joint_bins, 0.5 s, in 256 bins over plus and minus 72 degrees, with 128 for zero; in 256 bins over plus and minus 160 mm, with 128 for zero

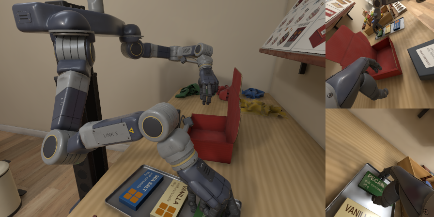R joints 64 39 -53 88 30 -73 4, 537 -399 22, 0 0 -100, 99 -17 0, 50, tips 15 15 125, 24 80 125, 6 79 125, -10 41 58, -22 40 53. L joints 48 83 -86 96 99 -61 -27, 479 99 135, 0 1 -100, -33 94 0, 59, tips 15 -10 124, 23 -84 125, 6 -84 125, -9 -41 66, -21 -39 60. Torso joints 532. Base. Camera 525 -714 378, -27 90 -34, 96 28 -1

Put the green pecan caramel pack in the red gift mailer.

120 145 131 147 137 102 145 93 128 128 128 128 128 128 128 128 128 127 130 127 128 129 127 128 128 128 128 128 128 128 157 128 128 128 128 128 128 128 128 128 128 128 128 128 128 128 128 128 128 128
